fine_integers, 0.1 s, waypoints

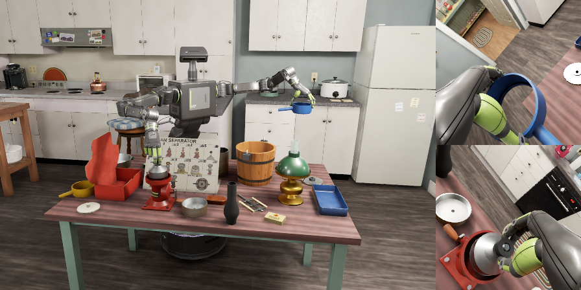R 534 -547 229, 0 1 -100, 91 -41 0, 27, tips 14 24 124, 24 67 126, 5 65 125, -10 40 61, -21 40 55. L 611 407 398, -1 0 -100, -89 -45 0, 96, tips 16 19 120, 22 -110 122, 5 -109 125, -12 -105 122, -28 -103 103. Base. Camera 1826 -1192 748, -75 59 -30, 61 79 1
53409,-54677,22931,-26373,-16978,-69,2707,1380,2366,12403,2386,6665,12554,549,6481,12488,-965,4030,6145,-2075,3965,5539,61123,40669,39796,26715,-16484,-69,9600,1590,1899,11982,2162,-10986,12159,481,-10866,12483,-1202,-10503,12218,-2844,-10275,10321,0,0,0

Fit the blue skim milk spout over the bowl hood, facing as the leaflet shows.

53576,-54604,23027,-28926,-12127,-65,1260,1789,5217,11496,2160,5038,12049,548,5313,12033,-964,4028,5851,-2033,3961,5530,61177,40643,39775,26708,-16486,-73,9600,1269,494,12287,2032,-9202,12637,627,-9579,12601,-1177,-9816,12371,-2842,-10255,10350,-2,11,3
